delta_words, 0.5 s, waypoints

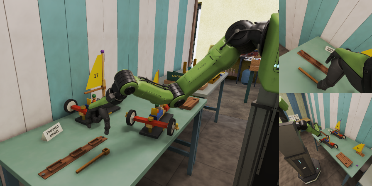R -150 346 625, -5 100 -4, -88 -3 47, 46, tips 15 4 125, 15 88 126, 6 43 74, -10 41 66. Base. Camera 493, 1 31 95, 100 -3 0

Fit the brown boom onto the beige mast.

R right 22 down 75 away 49 tipnear 2 cw 8 tipleft 3 close 15t500509499i500488500m500500499r500499500 B500500500
